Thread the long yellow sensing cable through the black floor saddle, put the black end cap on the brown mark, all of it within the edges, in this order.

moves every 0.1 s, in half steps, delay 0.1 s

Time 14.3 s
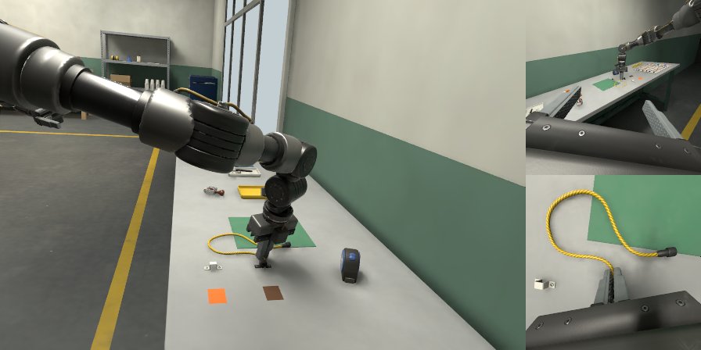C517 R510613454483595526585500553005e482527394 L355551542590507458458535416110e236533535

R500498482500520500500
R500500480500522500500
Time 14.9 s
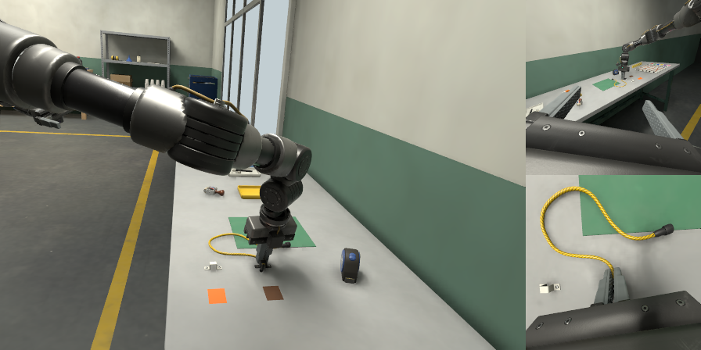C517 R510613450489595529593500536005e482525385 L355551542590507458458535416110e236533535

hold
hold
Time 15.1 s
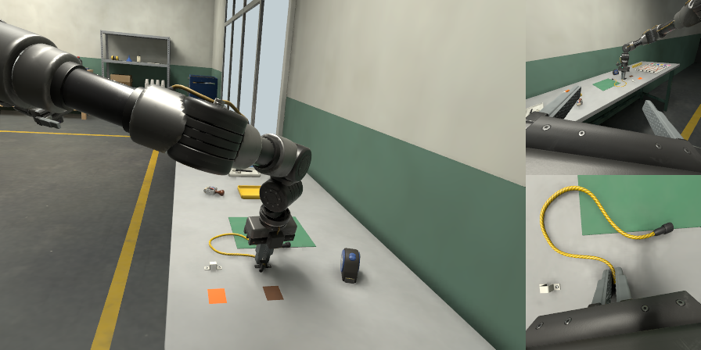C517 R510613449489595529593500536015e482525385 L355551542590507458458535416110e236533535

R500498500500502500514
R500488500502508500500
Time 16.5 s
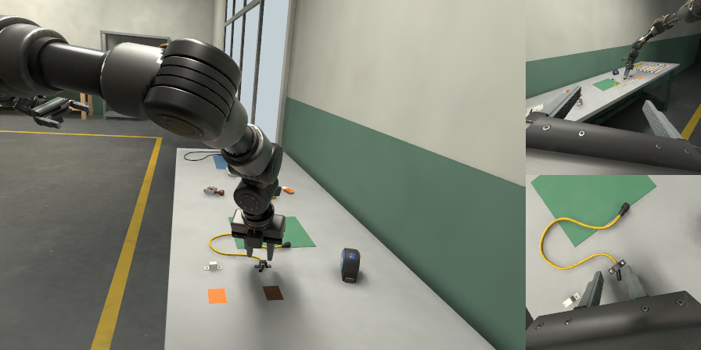C517 R508606441512590543597498476038e479508366 L355551542590507458458535416110e236533535

R497504486508532499500
R499504488508528499500
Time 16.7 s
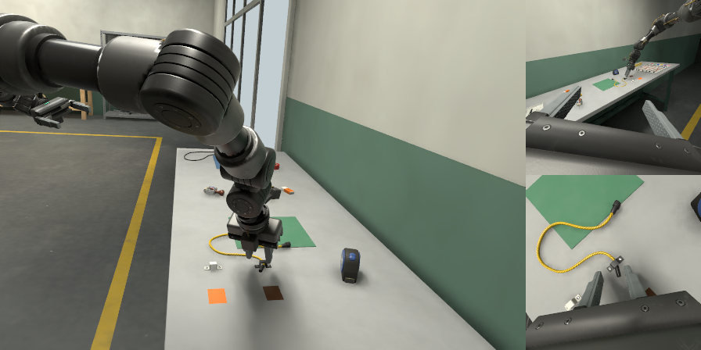C517 R508606440518588544594499465038e479505364 L355551542590507458458535416110e236533535

R499502492506522499500
R501502494504514500500
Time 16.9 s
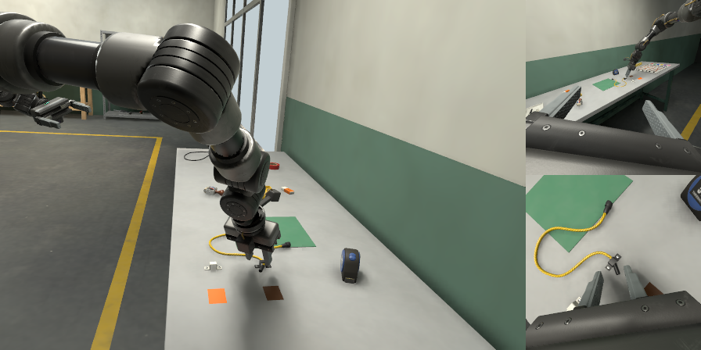C517 R508607439522587544590500456038e479504364 L355551542590507458458535416110e236533535

hold
R500500498500502500500
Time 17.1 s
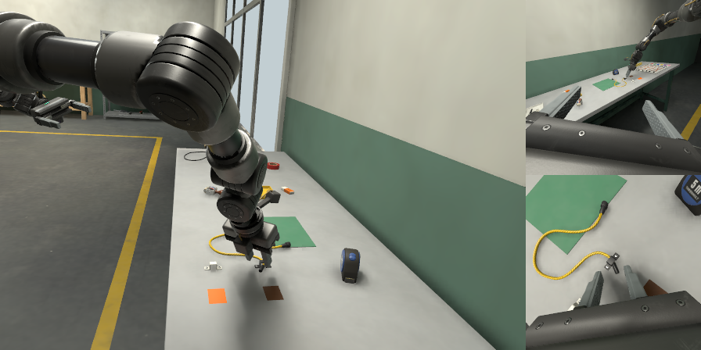C517 R508607438524587544588500452038e479504363 L355551542590507458458535416110e236533535

hold
hold
hold
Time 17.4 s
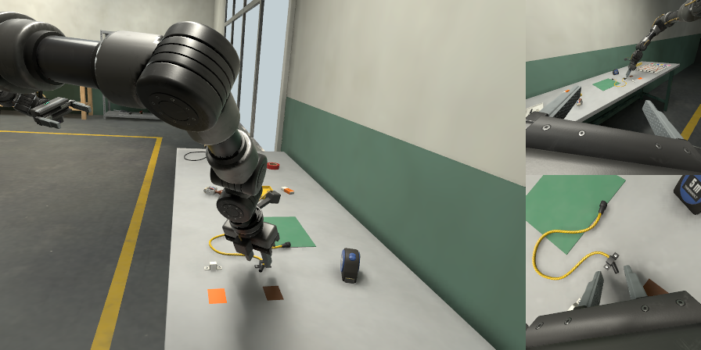C517 R508607438524587544587500452038e479503363 L355551542590507458458535416110e236533535

R502504502496492502491
R506508505492484503500
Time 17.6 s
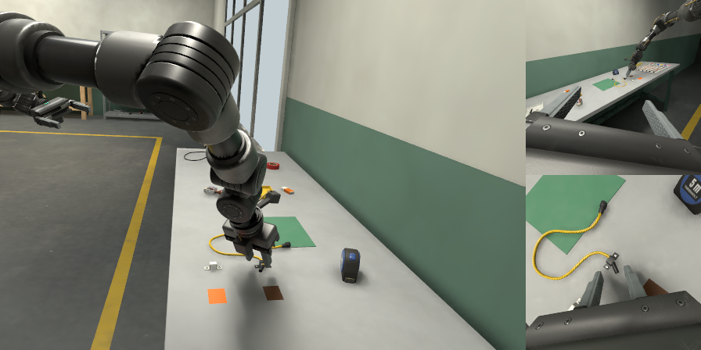C517 R508607438524587544588500452038e479503363 L355551542590507458458535416110e236533535

R508512505485476505500
R508516505483472506500
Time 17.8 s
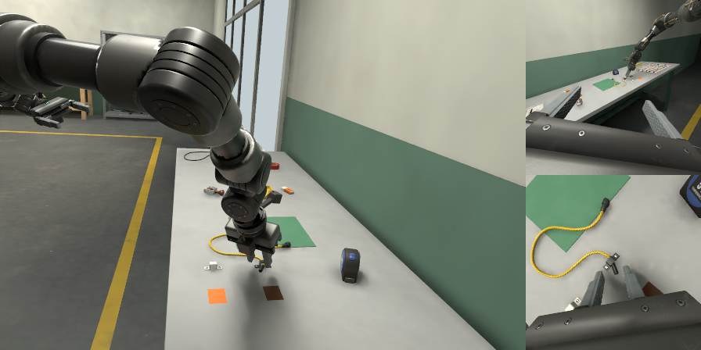C517 R509608438520588542591500458029e479505364 L355551542590507458458535416110e236533535

R506520503481470506500
R502520502483472506491
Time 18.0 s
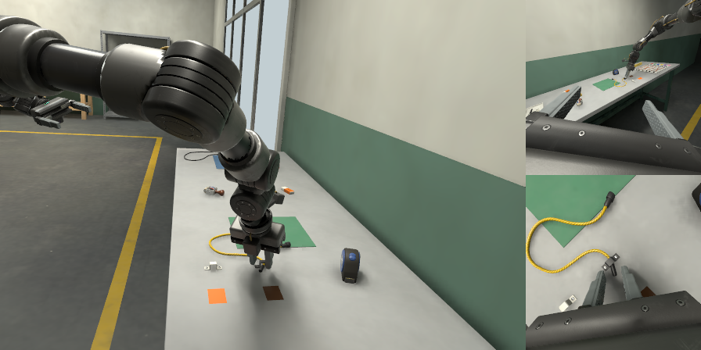C517 R509610439514591538595499468029e479508365 L355551542590507458458535416110e236533535

R500518500489482505500
R500514500
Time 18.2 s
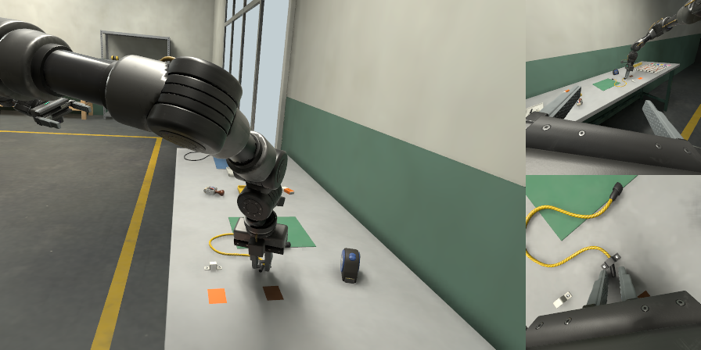C517 R510612439508594534597500477020e480512368 L355551542590507458458535416110e236533535

hold
hold
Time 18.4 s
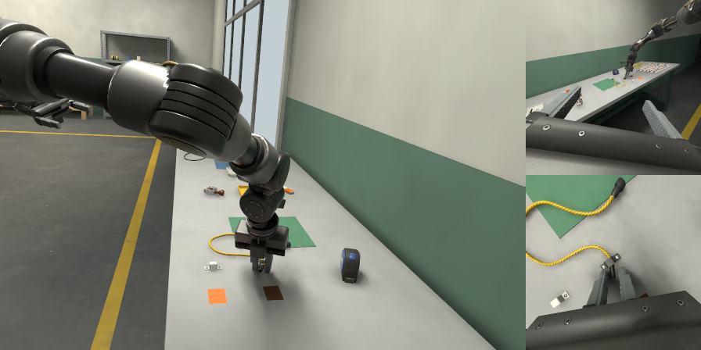C517 R510613439507594534598500478020e480514369 L355551542590507458458535416110e236533535

hold
R500500500500500500480
hold
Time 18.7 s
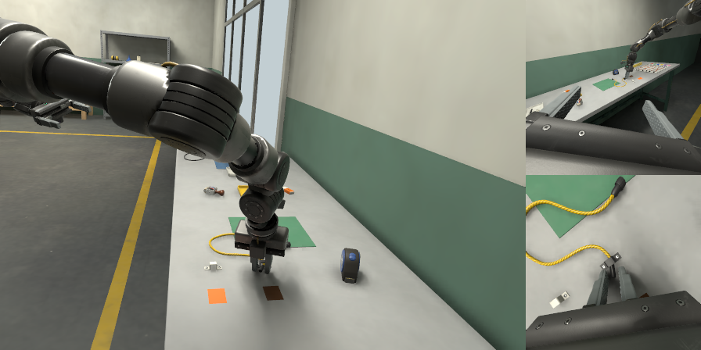C517 R510613439507594534598500478020e480515369 L355551542590507458458535416110e236533535

hold
hold
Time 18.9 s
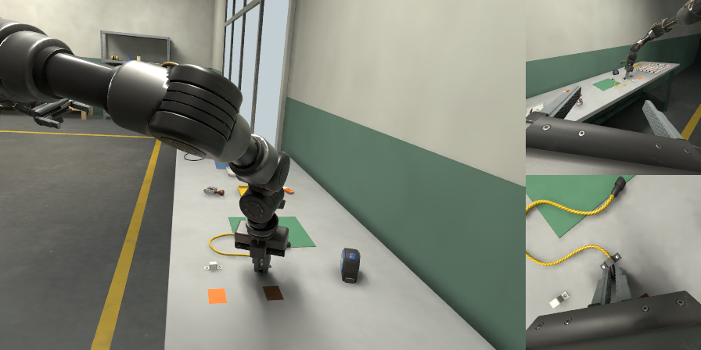C517 R510613439507594534598500478009e480515369 L355551542590507458458535416110e236533535

R500500498500504500500
R501500494500510500500
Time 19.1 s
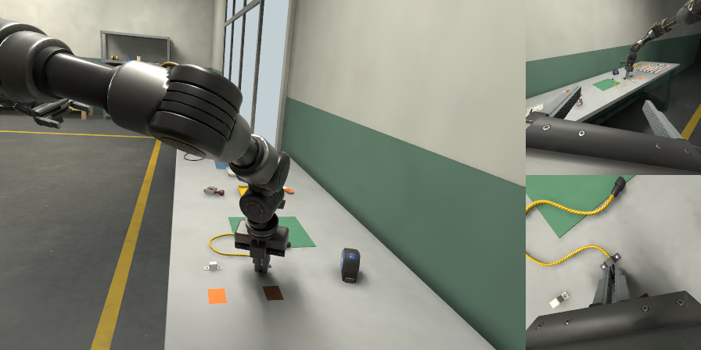C517 R510613439507594534598500478008e480515369 L355551542590507458458535416110e236533535

R504498484500516500500
R506498477500524500500
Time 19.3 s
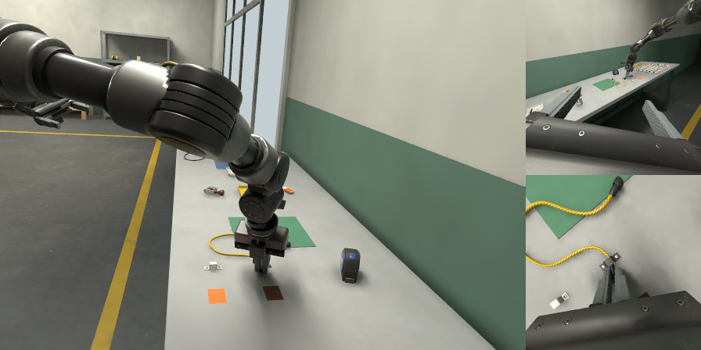C517 R510613439508594534597500475008e480514369 L355551542590507458458535416110e236533535

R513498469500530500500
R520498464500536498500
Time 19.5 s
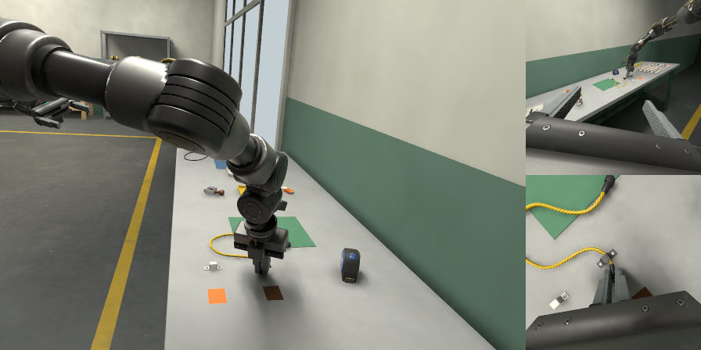C517 R510613436511594533595500468008e480513368 L355551542590507458458535416110e236533535

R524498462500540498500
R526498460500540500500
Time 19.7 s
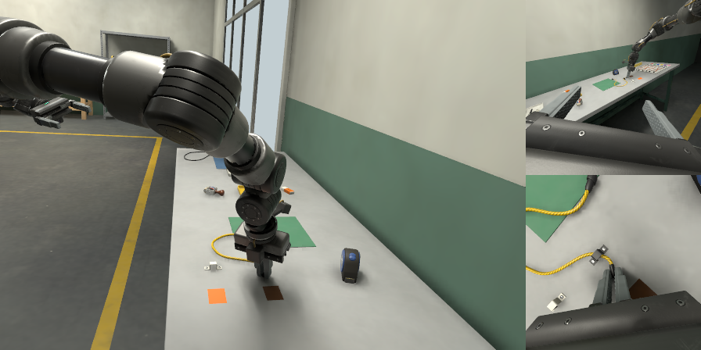C517 R512613433515594531590500456008e479510366 L355551542590507458458535416110e236533535

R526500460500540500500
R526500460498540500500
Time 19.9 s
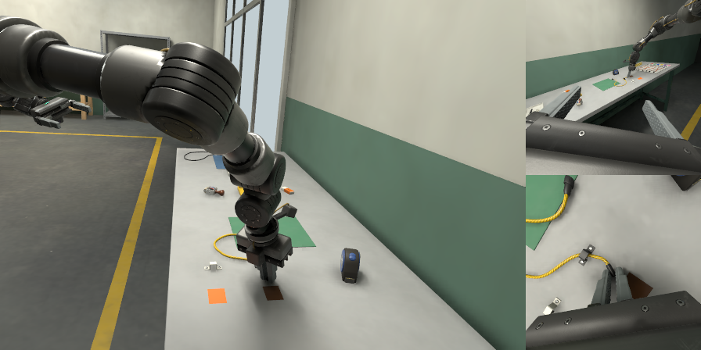C517 R514613429519594529583500444011e479508365 L355551542590507458458535416110e236533535

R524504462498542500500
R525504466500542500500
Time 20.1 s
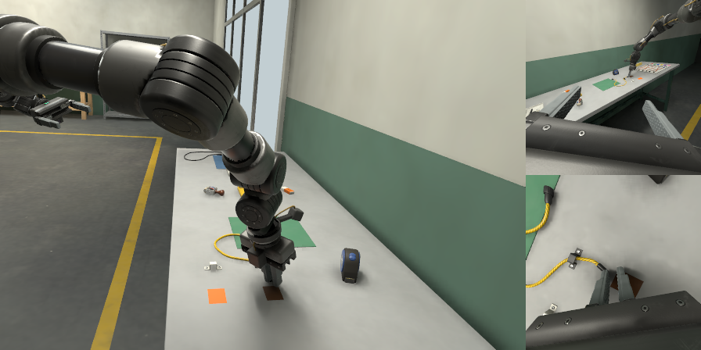C517 R517612425523594526574500433011e479507365 L355551542590507458458535416110e236533535

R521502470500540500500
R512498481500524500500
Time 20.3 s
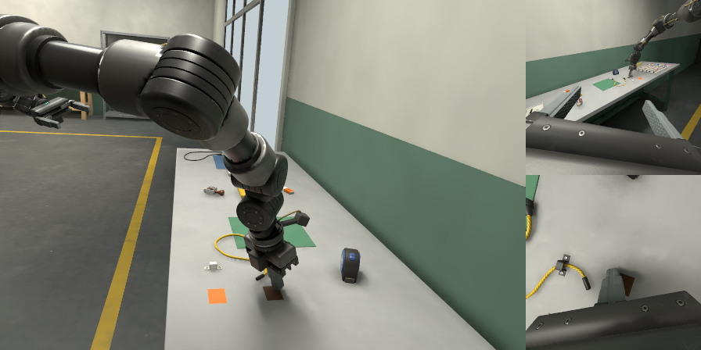C517 R520613422526594522563500423000e479507365 L355551542590507458458535416110e236533535

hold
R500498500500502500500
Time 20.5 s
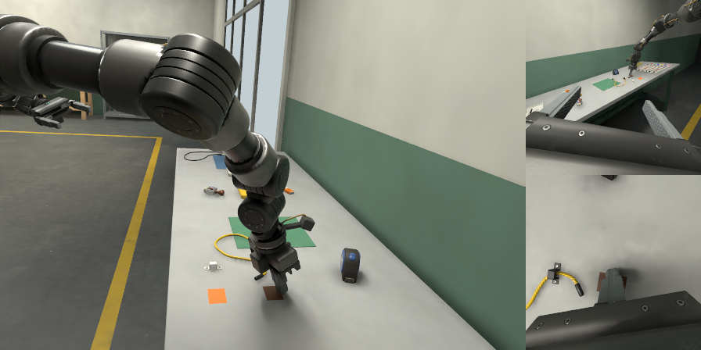C517 R521613419528594519555500416000e479506364 L355551542590507458458535416110e236533535

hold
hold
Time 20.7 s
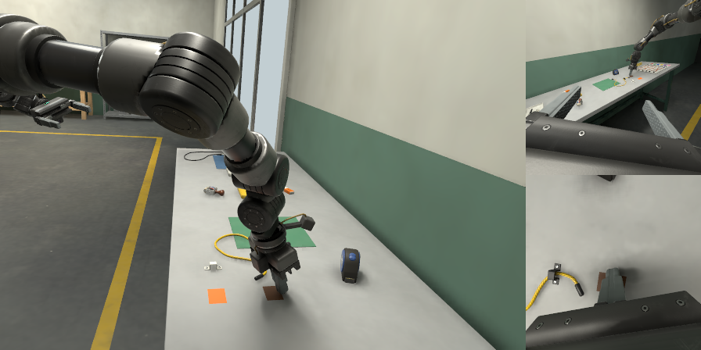C517 R521613419529594519554500416000e479506364 L355551542590507458458535416110e236533535

R493494507500496498524
R486486515502490496533
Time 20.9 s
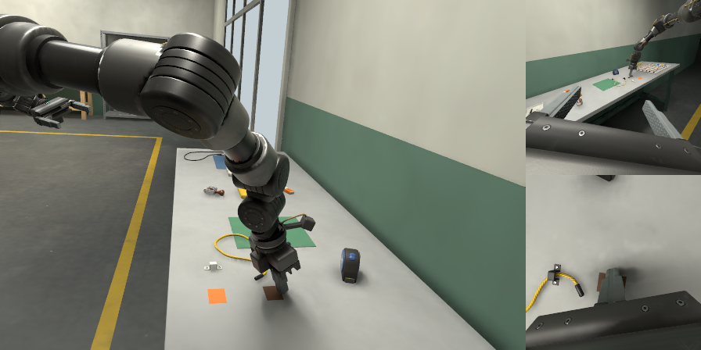C517 R521613419529594519554500416000e479506364 L355551542590507458458535416110e236533535

R480480524504486496500
R471480529504484496500
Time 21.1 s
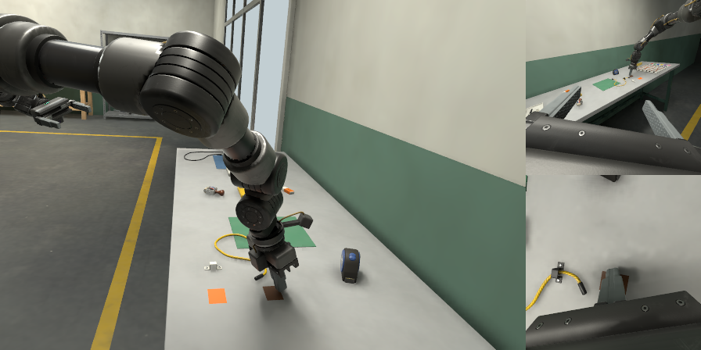C517 R520612420529594520556500417000e479505364 L355551542590507458458535416110e236533535

R466486535505484494500
R468492537505484494500
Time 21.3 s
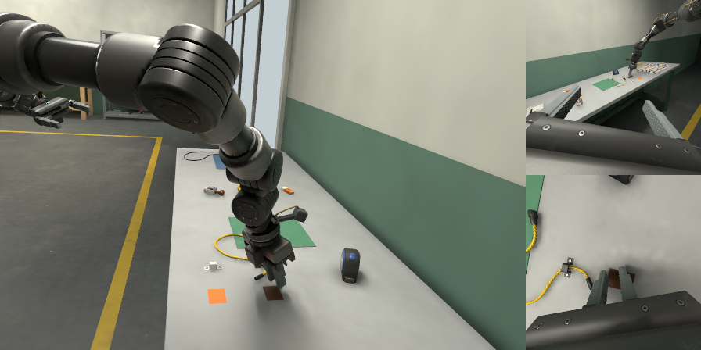C517 R517610423529593523561501421028e479504364 L355551542590507458458535416110e236533535

R468504535505482494500
R473514533505482494500
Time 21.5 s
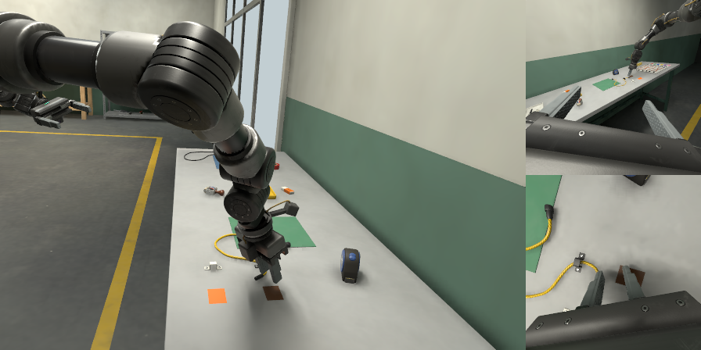C517 R514609427530592526565500424033e479504364 L355551542590507458458535416110e236533535

R480522522
R489520511500496500500
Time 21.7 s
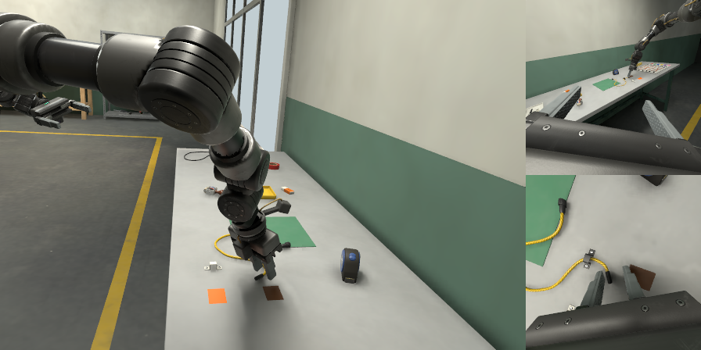C517 R511610431530591530570500429033e479505364 L355551542590507458458535416110e236533535

R496514502
R500508500
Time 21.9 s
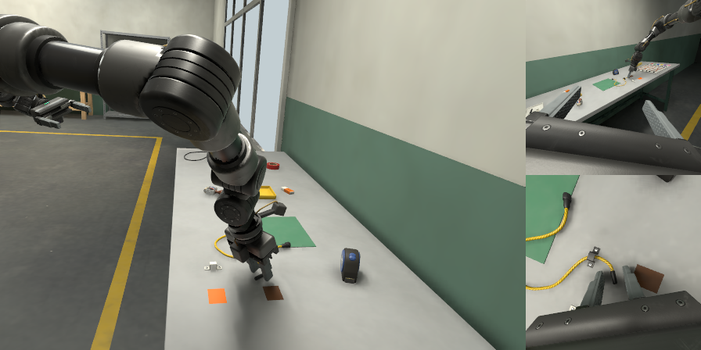C517 R510612432530591530571500430033e479507365 L355551542590507458458535416110e236533535

hold
hold
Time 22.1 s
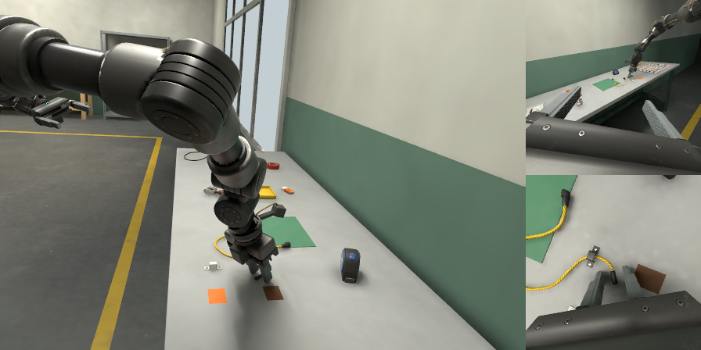C517 R510613432529591530571500430033e479508365 L355551542590507458458535416110e236533535

hold
R500500500500500500467
hold
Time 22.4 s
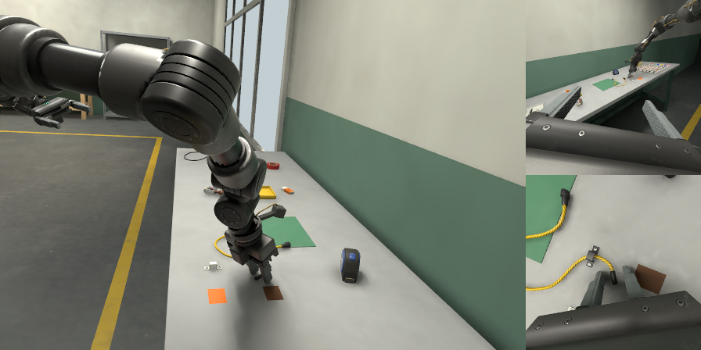C517 R510613432529591530571500430033e479508365 L355551542590507458458535416110e236533535

hold
hold
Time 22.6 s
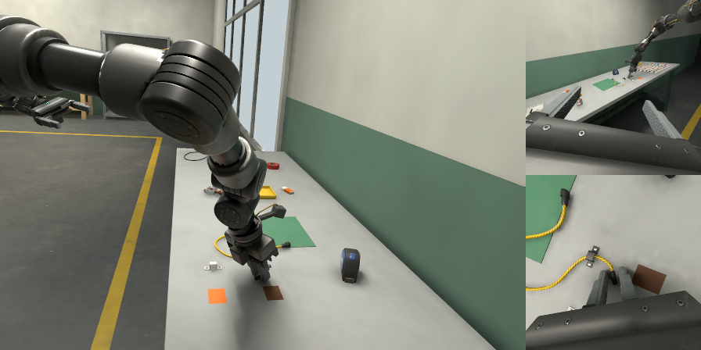C517 R510613432529591530571500430014e479508365 L355551542590507458458535416110e236533535

hold
hold
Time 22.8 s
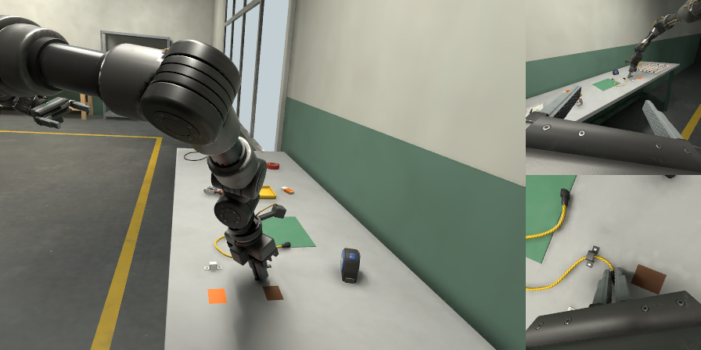C517 R510613432529591530571500430008e479508365 L355551542590507458458535416110e236533535

R502500498500502500500
R507498493500506500500
R515498485500512498500
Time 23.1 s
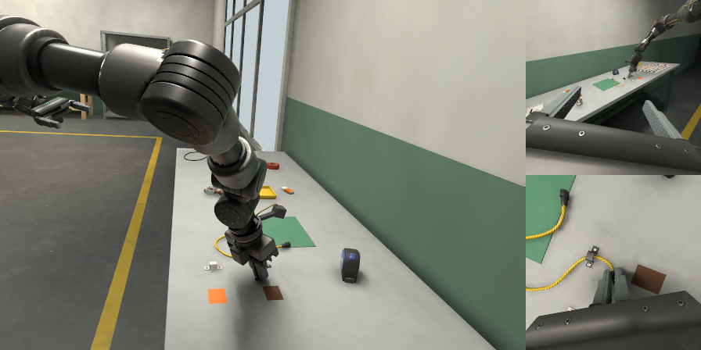C517 R510613432530591530571500429008e479508365 L355551542590507458458535416110e236533535

R524498478500518498500
R531500473500522500500
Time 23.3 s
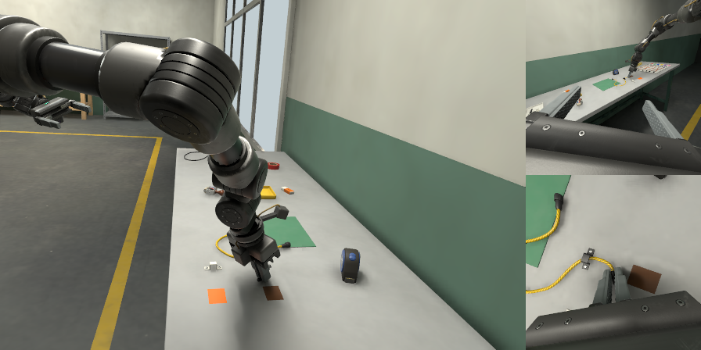C517 R512613430531591528567500426008e479508365 L355551542590507458458535416110e236533535

R533500467500526500500
R536500463500530500500
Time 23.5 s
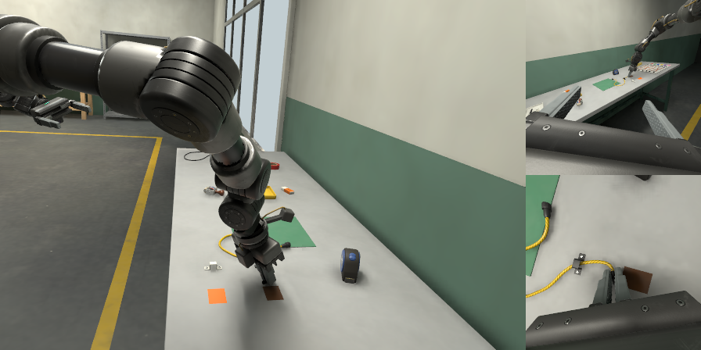C517 R515613427533591526561500421008e479507365 L355551542590507458458535416110e236533535

R536498461500530500500
R534498461500534500500
